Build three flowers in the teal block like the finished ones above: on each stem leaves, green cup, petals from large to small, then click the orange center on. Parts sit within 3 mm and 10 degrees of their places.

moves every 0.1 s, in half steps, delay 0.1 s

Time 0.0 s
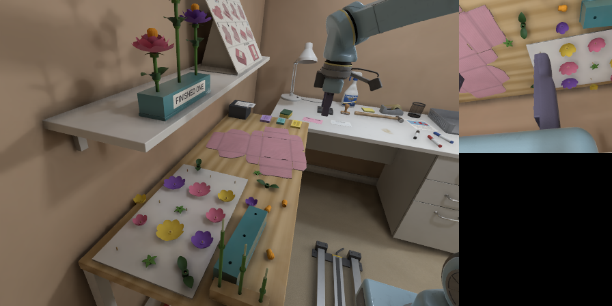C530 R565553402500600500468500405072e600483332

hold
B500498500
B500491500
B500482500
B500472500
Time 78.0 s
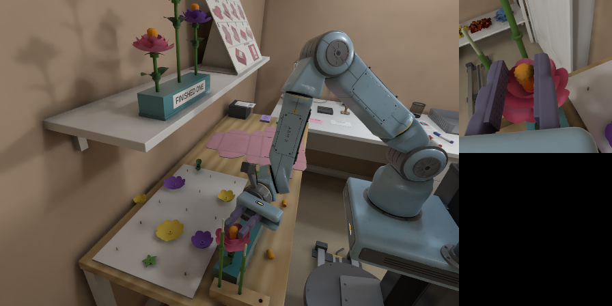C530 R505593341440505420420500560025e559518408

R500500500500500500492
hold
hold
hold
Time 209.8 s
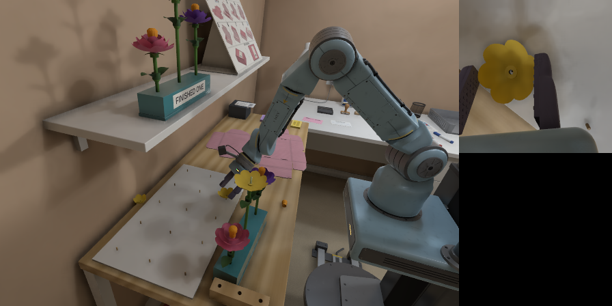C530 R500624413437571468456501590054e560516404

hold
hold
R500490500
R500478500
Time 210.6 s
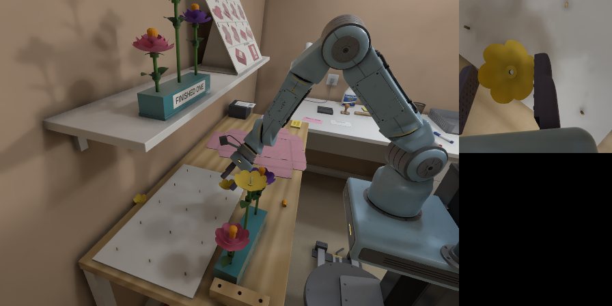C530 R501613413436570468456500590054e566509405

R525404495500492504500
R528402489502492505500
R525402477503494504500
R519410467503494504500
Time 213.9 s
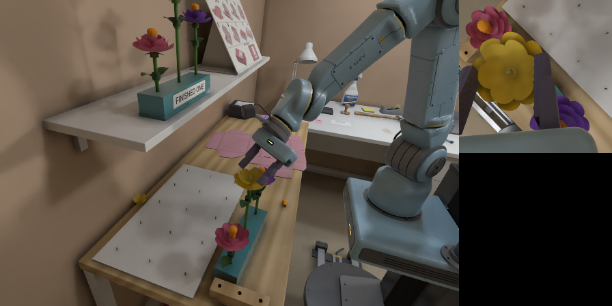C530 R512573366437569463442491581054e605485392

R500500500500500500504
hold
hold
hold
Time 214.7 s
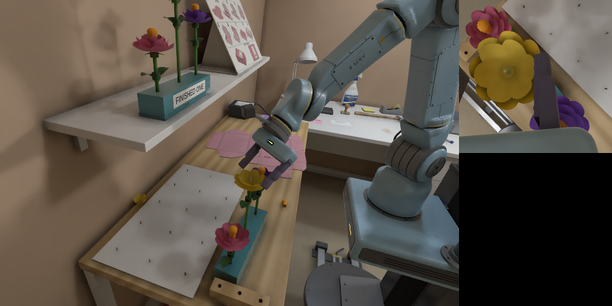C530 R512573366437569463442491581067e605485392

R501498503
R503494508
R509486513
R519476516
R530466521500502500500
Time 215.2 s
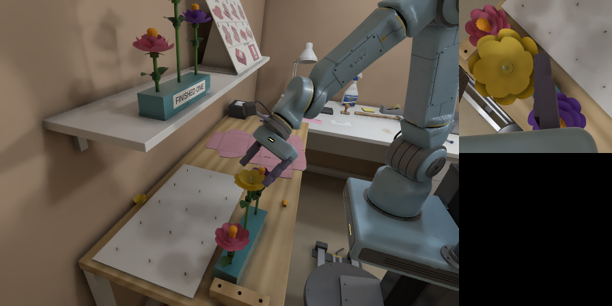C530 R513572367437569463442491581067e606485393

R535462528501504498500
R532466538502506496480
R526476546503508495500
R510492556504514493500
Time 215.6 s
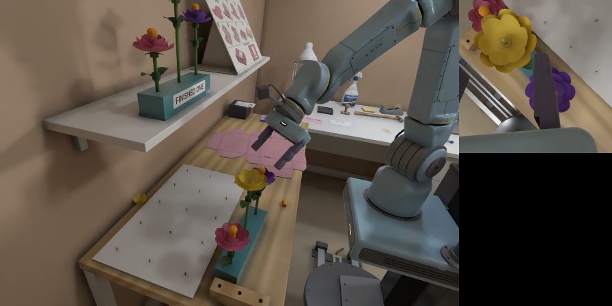C530 R520564374437570465444491583066e617481398

R497510565505522489500
R486526564505528489500
R479534556505530489500
R478536549504532488500
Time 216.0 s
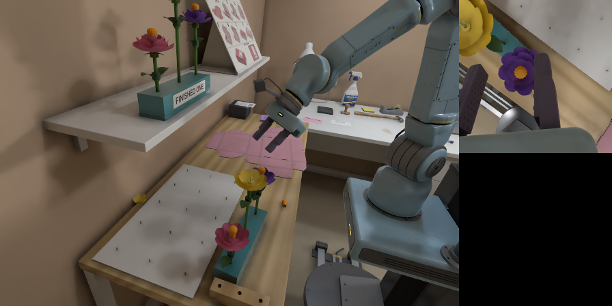C530 R520566387438575477457492590047e618481399

R477536542503536490500
R479538539503536490500
R479540534500534491500
R480542532498536490500
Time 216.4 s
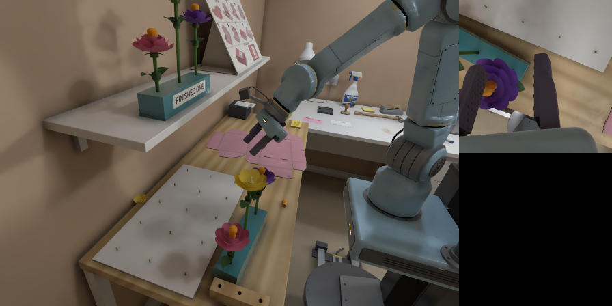C530 R515574397441580494480493598047e609484393

R481544529500536491500
R478548522499536493500
R471554517498536495500
R460554509498532499500
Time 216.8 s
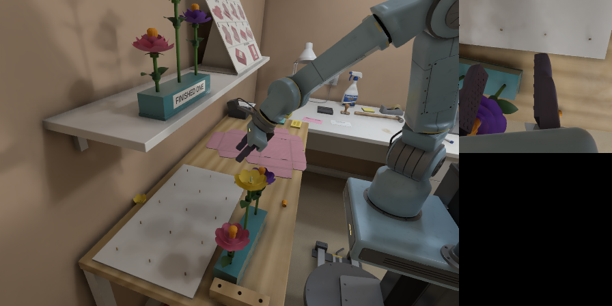C530 R510584403447585509507494600047e598490381

R444556501498528504500
R425554499498522508500
R413550495499514511500
R406542496501506516500
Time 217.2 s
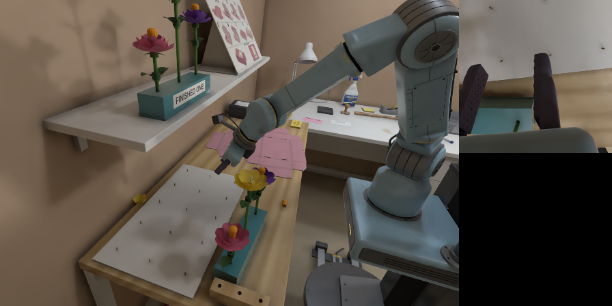C530 R498596404449584519529496596047e583503370

R400538495503500521500
R402534496505494522500
R403532497506490523500
R407530499504492524500
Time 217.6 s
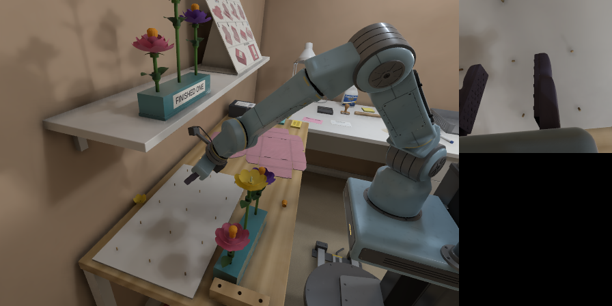C530 R477605403438576521531498595047e567514374

R404532500501494525500
R403538501502494523500
R411542503504496520500
R427540504502500514500
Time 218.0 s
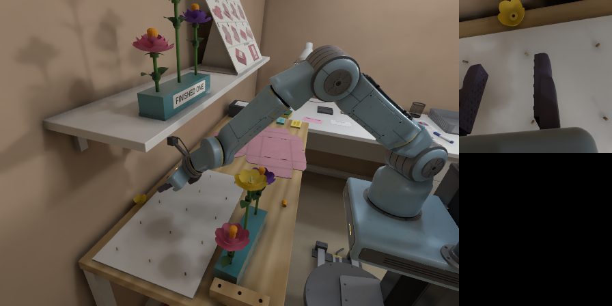C530 R456613403426564520527501596047e554526389

R445536504500500509500
R459530506502500505500
R475520505
R487510500
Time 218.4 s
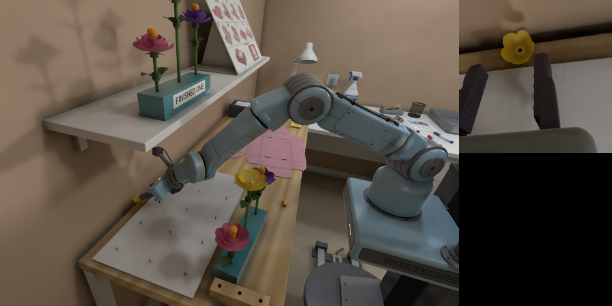C530 R443622405422558522528501596047e546541391

hold
hold
R500498500
hold
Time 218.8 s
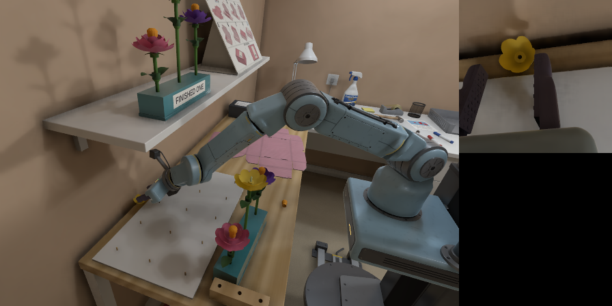C530 R442623405421558522527501596047e545543391

hold
R495506502499498502500
R487514505498498504500
R484518505
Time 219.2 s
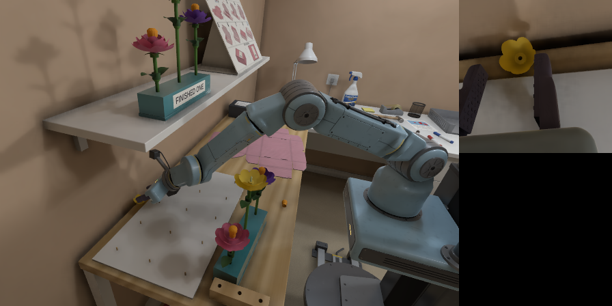C530 R441624405421557521527502596047e544544392

R486518502
R487514500
R490512502
R494508499
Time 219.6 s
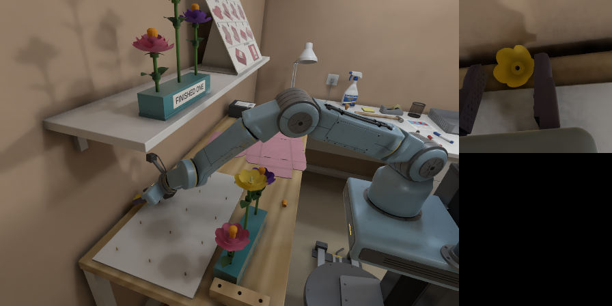C530 R437628406420557521527502596047e542549393

R496504498
R497502496
hold
hold
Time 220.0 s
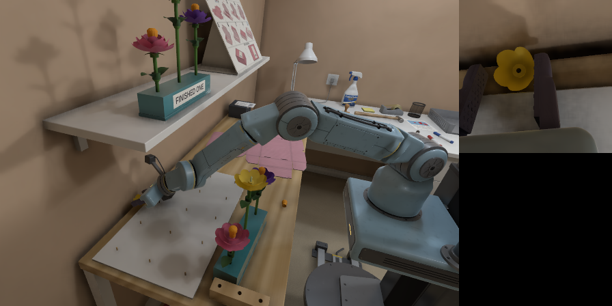C530 R437629406420557521527502596047e542551392

R500500500500500500490
hold
hold
R500500500500500500497
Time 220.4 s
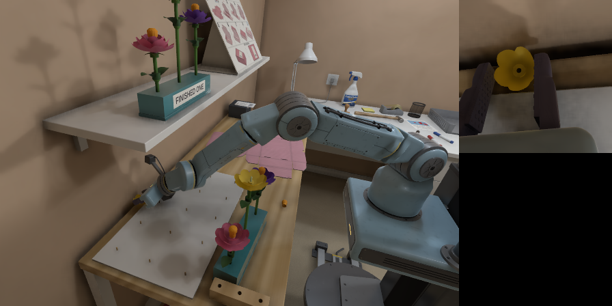C530 R437629406420557521527502596038e542551392

hold
hold
hold
hold
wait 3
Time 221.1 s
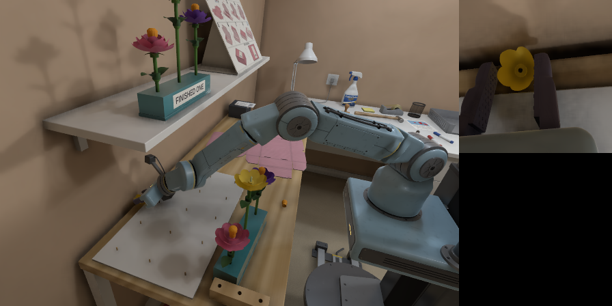C530 R437629406420557521527502596036e542551392

hold
R502486501501500498500
R502472501
R501478498
hold
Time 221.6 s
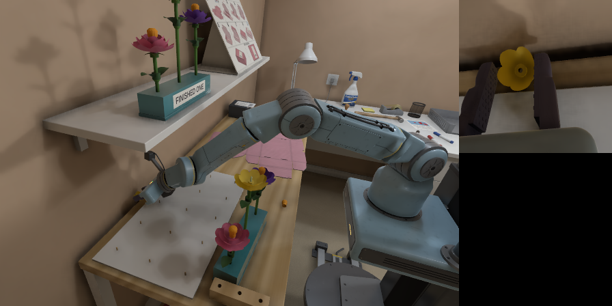C530 R437625406421557521527502596036e543549391

R499500502
hold
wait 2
R503490499
R507478499
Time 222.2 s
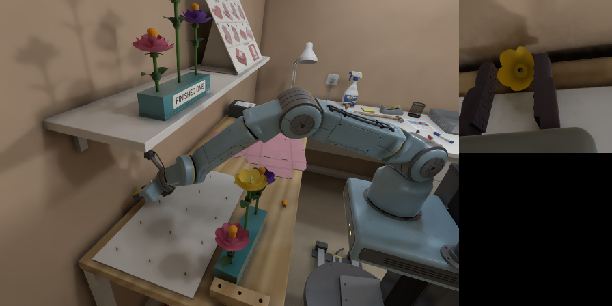C530 R437625406421557521527502596035e543548390

R524464496499498497500
R545456495498496495500
R568452493497494492500
R588454488496490489500
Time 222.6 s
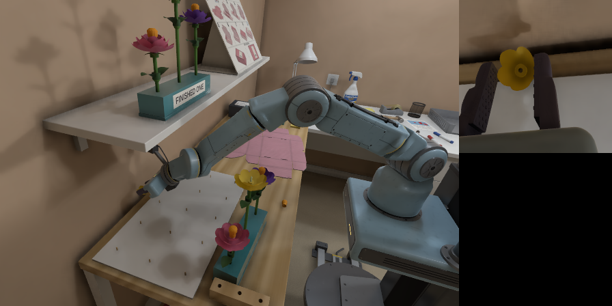C530 R442618405421559519525502597035e547539392

R600460487498486486500
R602466488497486483500
R604468489497486483500
R605466490497486483500
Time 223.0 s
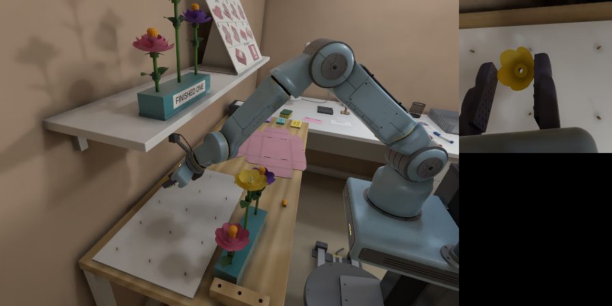C530 R463609402426566511516502599036e558518401

R602464492496488485500
R604458493498488486500
R597452497498490490500
R593444497499492493500
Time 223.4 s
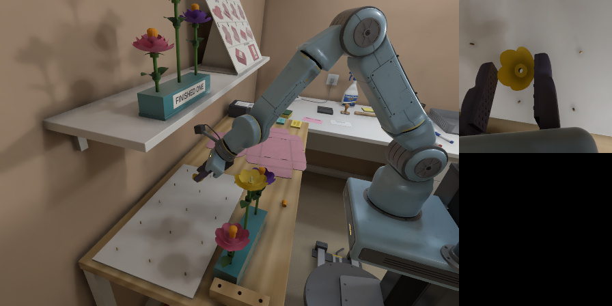C530 R486600400433574503506502600035e574502406

R585436495499496497500
R579426490500500504500
R568420480500502509500
R558418468500504513500
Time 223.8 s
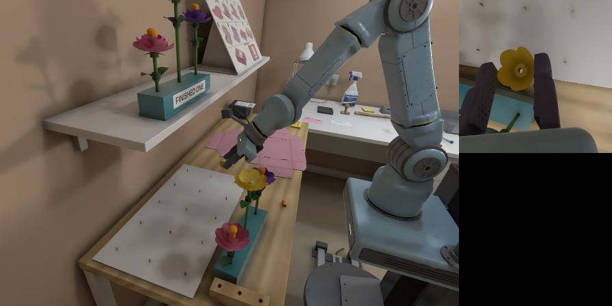C530 R504586399433574500502502600035e594489406

R544424452499504515500
R530434444499506515500
R518444428501506516500
R515452416501506516500
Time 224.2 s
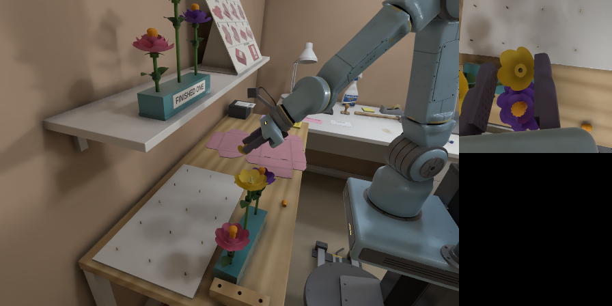C530 R515570389425566502505503600035e613482399

R509466413502508514500
R506486420502506510500
R502510438501504507500
R499524462
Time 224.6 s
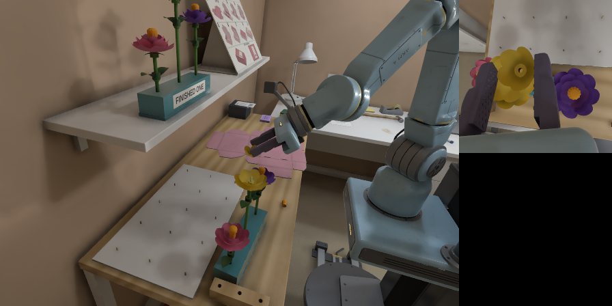C530 R517562371419558506510502600036e616482394

R499526479
R500520491
R501512498
hold
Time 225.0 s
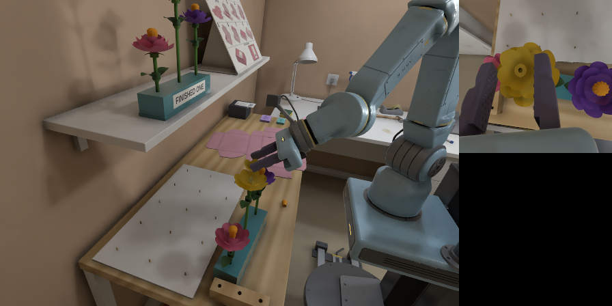C530 R517567366418557507511502599036e612484390

hold
hold
R500504500499500502500
R498508499
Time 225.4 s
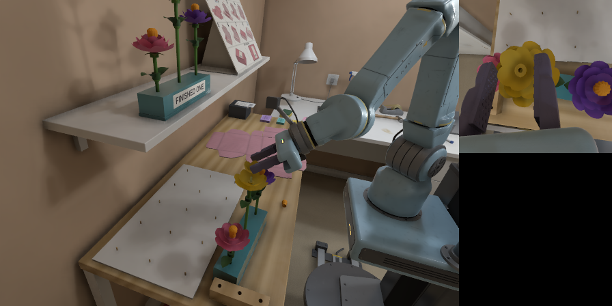C530 R517568366418557507511503599035e611484390

R498510499502502501500
R500510500
R501512498500500500500
R500512500
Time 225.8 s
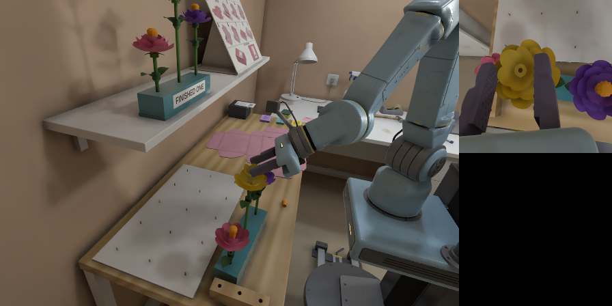C530 R517570365418556508511502599035e610484389

R499510502
R501506503
R502506501
R500506500
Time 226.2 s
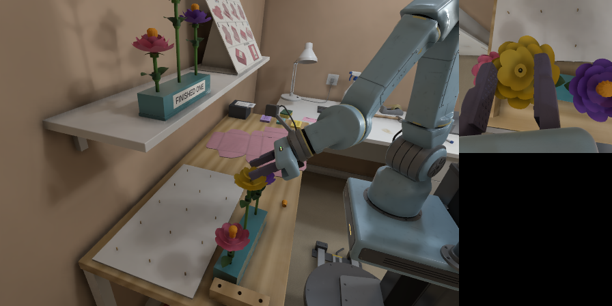C530 R517572366418556508511502599035e608485389

R499504502
hold
hold
hold
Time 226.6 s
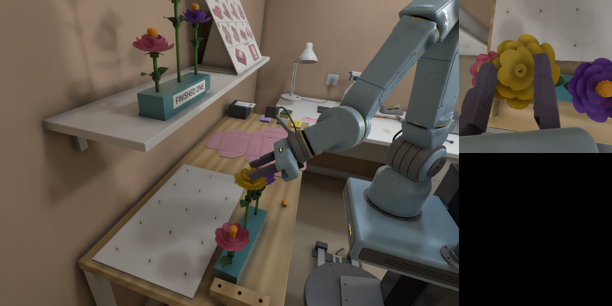C530 R517573366418556508511502599036e608485388

hold
hold
R500500500500500500504
hold
R500500500500500500511
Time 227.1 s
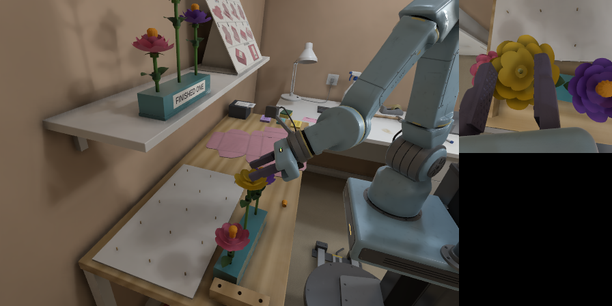C530 R517573366418556508511502599040e608485388

hold
hold
hold
hold
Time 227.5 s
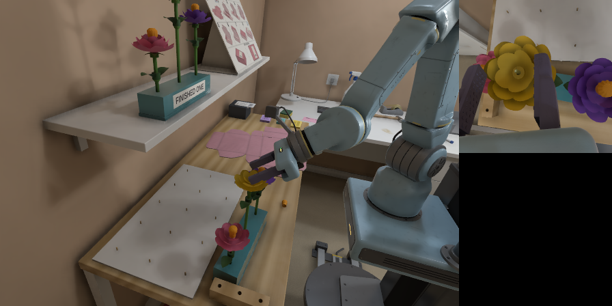C530 R517573366418556508511502599048e608485388

R505496503
R515490505
R528482503
R536478500
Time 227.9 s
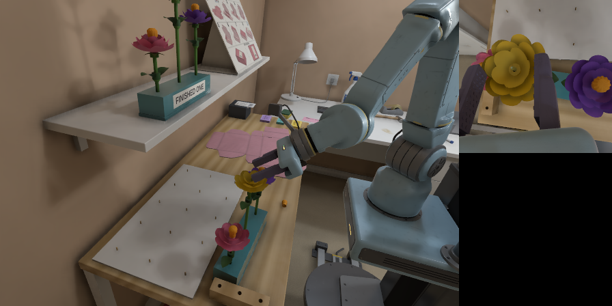C530 R519571367418556508511502599048e609484389

R544474502499498497500
R546476507501494494477
R542486519500488491500
R533498528499484488500
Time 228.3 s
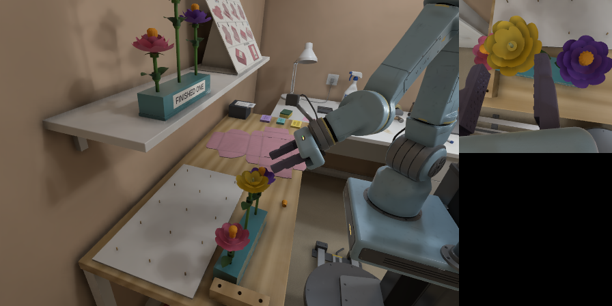C530 R529566367419559505508502600039e620481394

R523508536499478484500
R515514537501474480500
R510514529501478485500
R506512519500486491500
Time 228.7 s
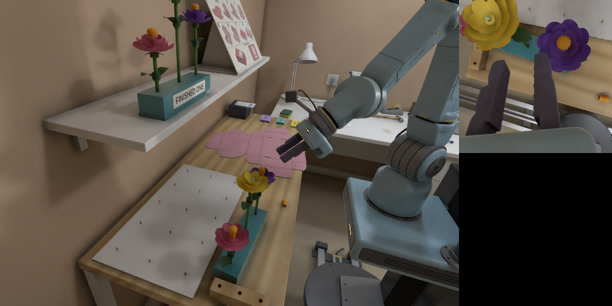C530 R533568375427568492491502600025e627480399

R502512514502488492500
R500510513502488492500
R502508514501490494500
R504510515502492492500
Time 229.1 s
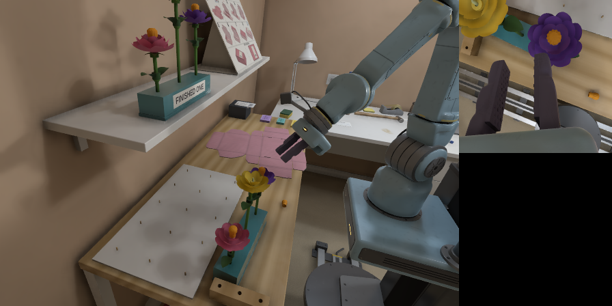C530 R534570378432572486482502598025e628480401

R503510513501494494500
R502510510502496496500e493500510
R503506508502494496500e494500513
R501506512500492496500e493500514
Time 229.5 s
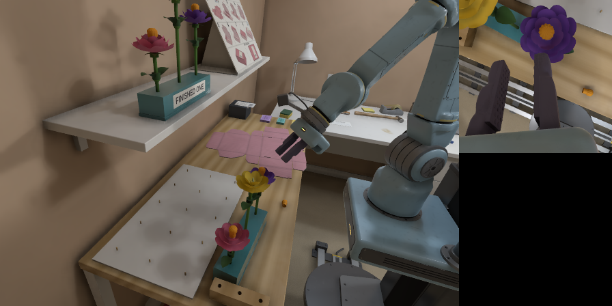C530 R535571380435575484478502598025e627480401

R502512519502486492500
R502522532503476486500
R503532544504468482500
R503538548506466483500
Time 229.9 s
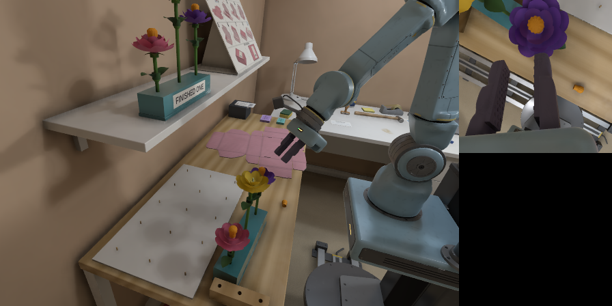C530 R535575385443580479467502594025e624480404

R506540546507468486500
R506544547505468489500
R508546546505466494500
R512544544504468497500
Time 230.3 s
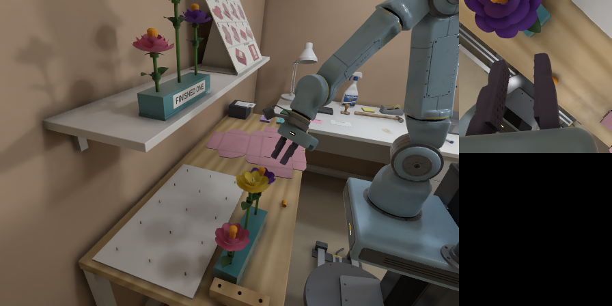C530 R536584395458585470444502583025e615482411

R515544541500470500500
R516542539496472503500
R520542537495472506500
R523542536494472508500
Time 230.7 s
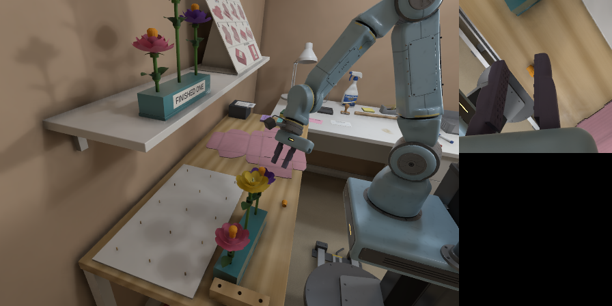C530 R539593404465585460427502568025e608486423

R525548535489470508500
R529550532487470509500
R531552528487470509500
R531558522487468509500
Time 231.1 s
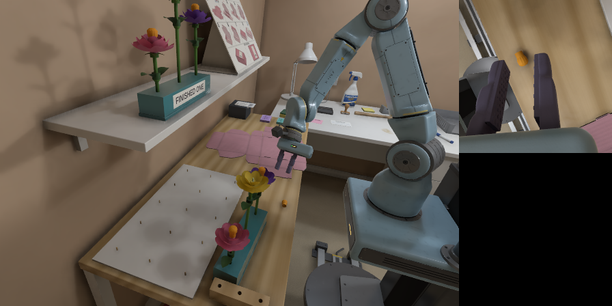C530 R545604411470578446413501550025e603493442

R526560515488470505500e474568590
R521562506489472504500e469570576
R515562496492478503500
R509556487495486502500
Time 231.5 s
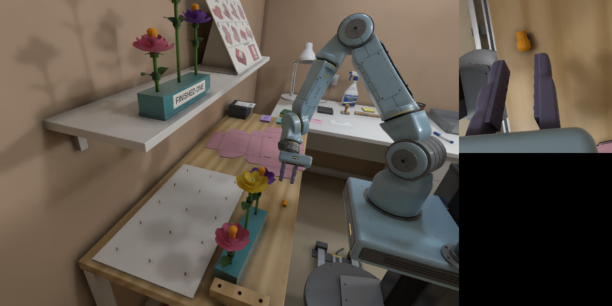C530 R551617413480571433404500530025e598508462

R505542485497492501500
R501526489
R499512493
R499504497
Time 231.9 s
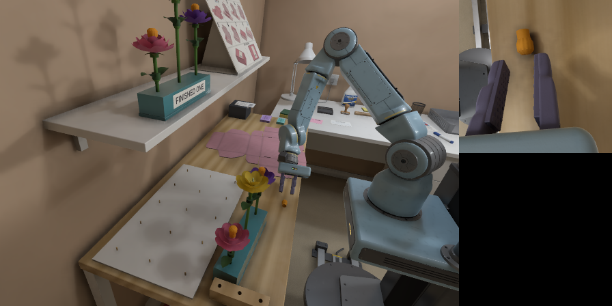C530 R551625411483570431403500525025e592518469

hold
hold
R500508496
R500518491501498498500
R499522488
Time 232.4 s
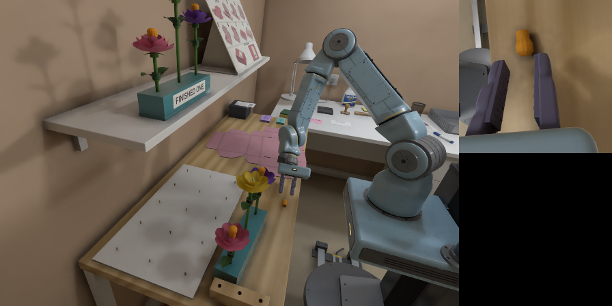C530 R551626410482570431403500525025e591519470

R497522487
R498518490
R499512493
R503506495
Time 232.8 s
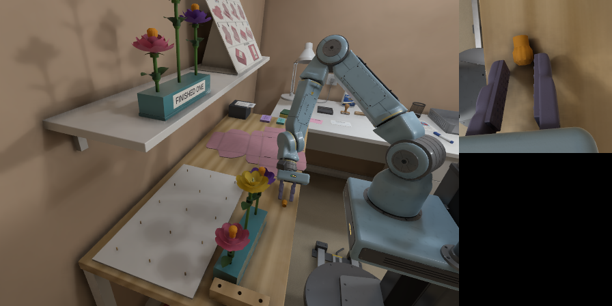C530 R551630408484570431403501524025e588524471

R504504497
R501502498
hold
R501500498500500500485
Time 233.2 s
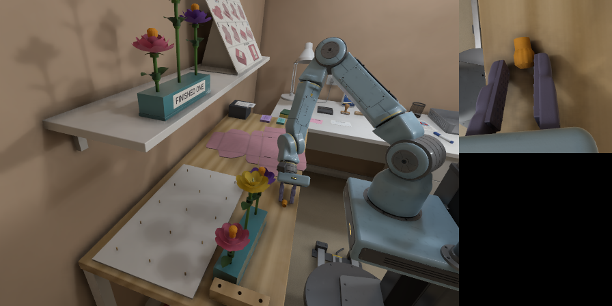C530 R551631407484571431403501524025e588525472

hold
hold
hold
hold
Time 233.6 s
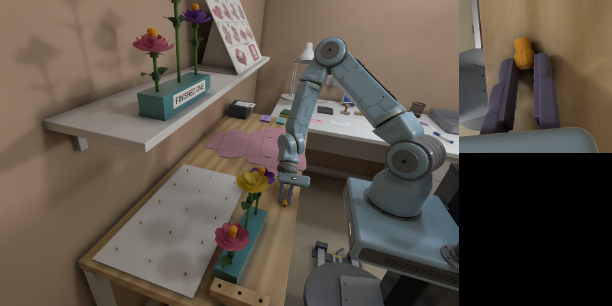C530 R551631407484571431403501524016e588526472

R500500500500500500494
R500498500
R500484500
R500472500
R500480500
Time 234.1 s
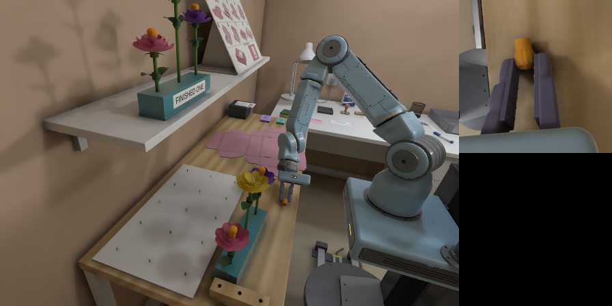C530 R551629407484571431403501524015e588524472

hold
hold
hold
R498490499
R493478496503500499500
